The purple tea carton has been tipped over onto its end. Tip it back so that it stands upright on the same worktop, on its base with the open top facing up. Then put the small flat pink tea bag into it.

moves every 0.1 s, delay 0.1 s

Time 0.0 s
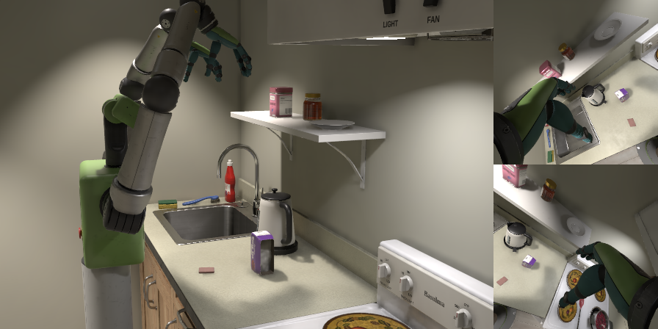C511 R488508651501600501595499533096t515488623i521606624m504606625r487607622l472604602e448521587 L465516713500600501405500469096t515512623i521394624m504394625r487393622l472396602e396526748

hold
R502507500501500500500t500502500i500499500r500497500l500498501
R506517501503500501500t500508502i500496501m500498500
R510529502505500502500t500502501i500498501m500497500
R512539503507500503500
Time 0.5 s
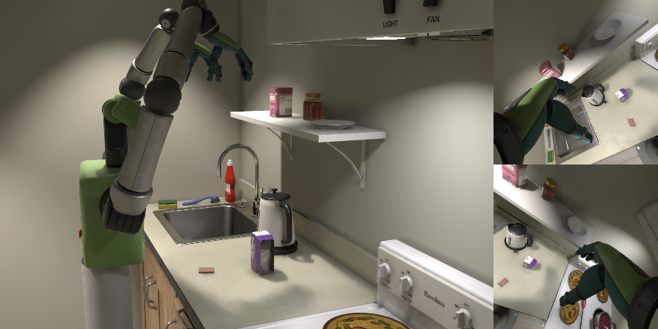C511 R490513652500600504595499532096t515492624i521603625m504605625r488604622l472602603e450523583 L464516713500600500405500469096t515512623i521394624m504394625r487393622l472396602e396526748

R514544503509500504500
R515548503510499504500
R516550503509499503500
R515548503509500503500
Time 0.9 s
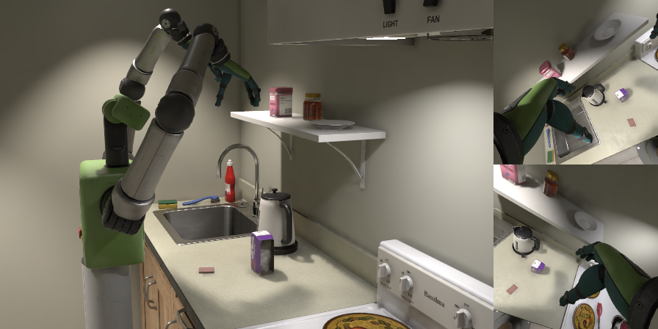C511 R496533654495598516594500533096t515491624i521603625m504604625r488604622l472602603e459531569 L465516713500600500405500469096t515512623i521394624m504394625r487393622l472396602e396526748

R515548504509500504500
R516549503509500504500
R516548503509500503500
R515549503509500503500e512528479
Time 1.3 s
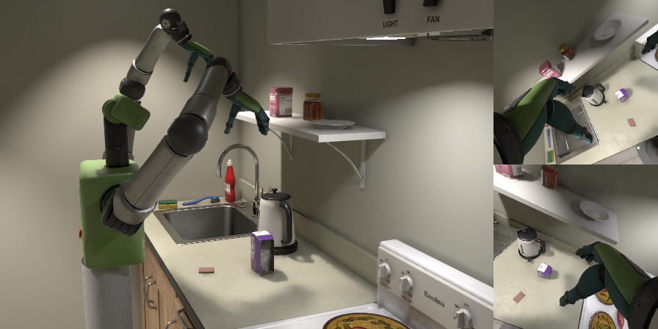C511 R503554656490595529594500533096t515491624i521603625m504604625r487604622l472602603e468543558 L465516713500600500405500469096t515512623i521394624m504394625r487393622l472396602e396526748

R515549503509500504500e510527481
R515549504510500504500e510528483
R515550504510500503500e510529484
R515549503509500503500e509529486
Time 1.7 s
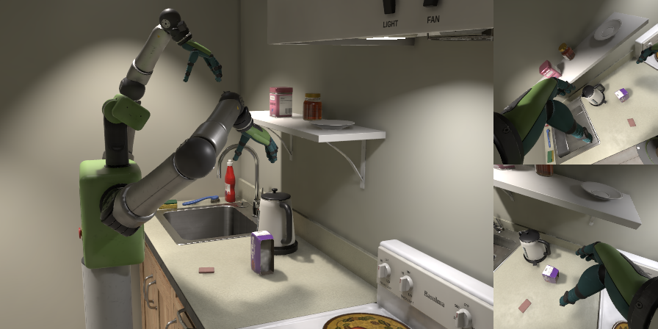C511 R509576658485589543594500533096t515491624i521603625m504604625r487604622l472602603e473556550 L465516713500600500405500469096t515512623i521394624m504394625r487393622l472396602e396526748

R515548503509500503500e509528488
R516549504509500503500e508527490
R516550504509500504500e508527492
R515550504509499504500e508527493
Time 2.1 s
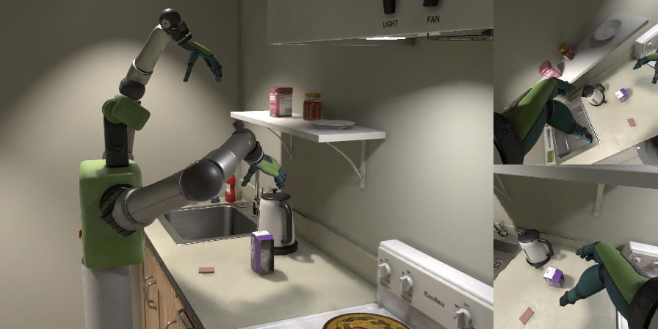C511 R516597660481582554594500534096t515491624i521603625m504603625r487604622l472602603e477568545 L465516713500600501405500469096t515512623i521394624m504394625r487393622l472396602e396526748

R515550504510500503500e508526495
R514550505509500503500e508525498
R513548506509500503500e510523501
R513550508508500503500e511523505
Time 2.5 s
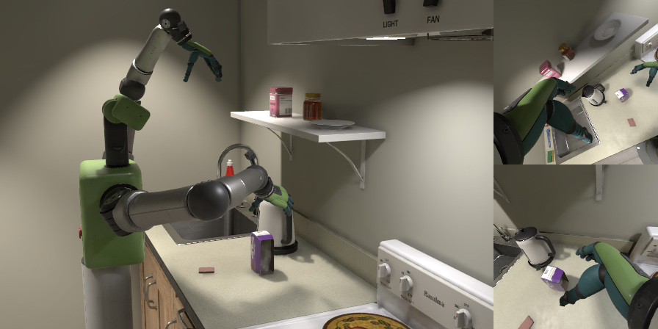C511 R522618663476573565594500535096t515491624i521603625m504603625r487604622l472602603e481579543 L465516713500600501405500469096t515512623i521394624m504394625r487393622l472396602e396526748

R510549510507500503500e513522508
R508549513507501503500e515524511
R505546515506501502500
R501539517504500501500
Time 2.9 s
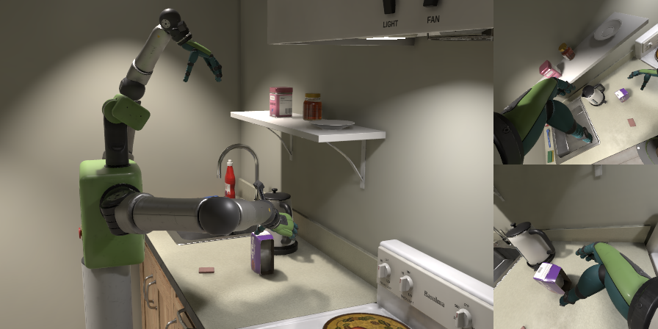C511 R526640668473564572594501534096t515491624i521603625m504603625r487604622l472602603e487589546 L465516713500600501405500469096t515512623i521394624m504394625r487393622l472396602e396526748

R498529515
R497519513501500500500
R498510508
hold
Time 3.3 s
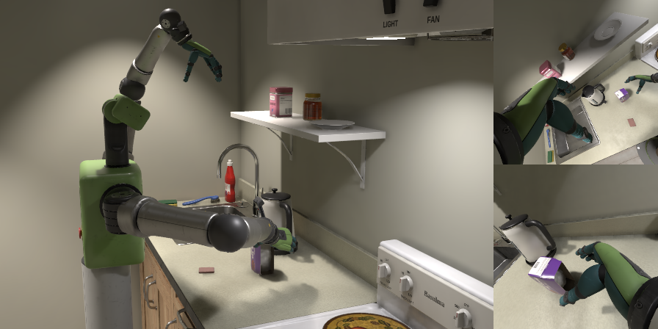C511 R525651675472562574594500535096t515491624i521603625m504603625r487604622l472602603e491601551 L465516713500600501405500469096t515512623i521394624m504394625r487393622l472396602e396526748

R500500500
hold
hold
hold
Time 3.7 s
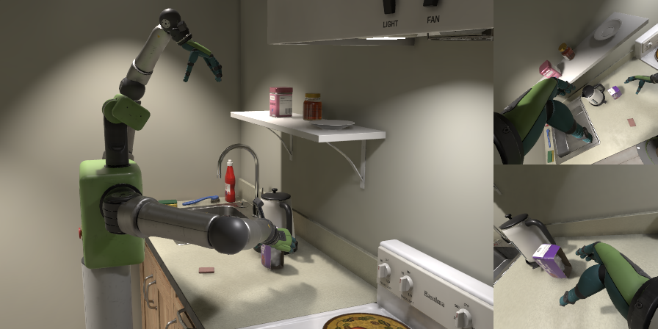C511 R525651675473562574594500535096t515491624i521603625m504603625r487604622l472602603e492602552 L465516713500600501405500469096t515512623i521394624m504394625r487393622l472396602e396526748

hold
R505502509500501500500
R509505518
R507510524500501500500
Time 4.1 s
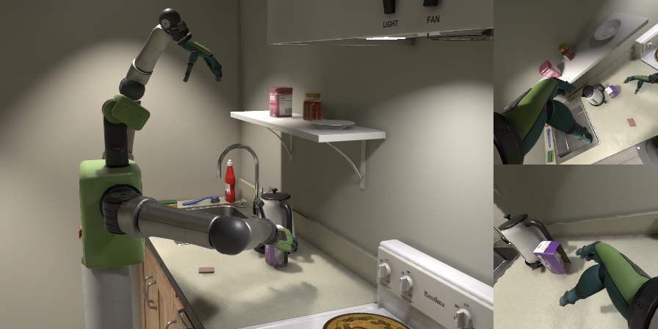C511 R527652677473562574594500534096t515491624i521603625m504603625r487604622l472602603e493603553 L464516713500600501405500469096t515512623i521394624m504394625r487393622l472396602e396526748

R502514526
R497517527
R493519526t500504500i500497500m500497500r500497500e507524521
R492518522t500507500i500494500m500495500r500495500l500499501e505521518
